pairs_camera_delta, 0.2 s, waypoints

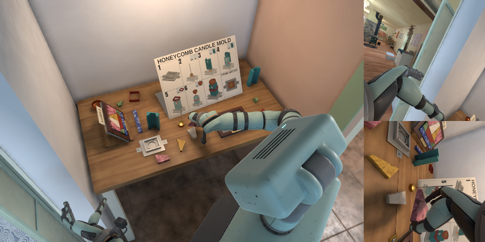R 75 3 1260, 29 19 94, -81 -48 35, 34, tips 13 7 105, 13 69 105, 5 38 53. L -267 228 772, -21 -57 79, 98 -7 21, 81, tips 13 10 103, 18 -89 104, 3 -89 105. Base. Camera 1077, 0 -61 -79

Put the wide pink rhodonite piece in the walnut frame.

R: position x=+60 y=-17 z=+16 rotation rx=-0.3 ry=+5.8 rz=+6.3 grip=-15 thumb thumb_x=+1 thumb_y=+13 thumb_z=-1 index index_x=+2 index_y=-13 index_z=-2 middle middle_x=+0 middle_y=+0 middle_z=+0 | L: position x=+0 y=+0 z=+0 rotation rx=+0.1 ry=-0.1 rz=+0.0 | base forward=+0 left=+0 turn_left=+0.0
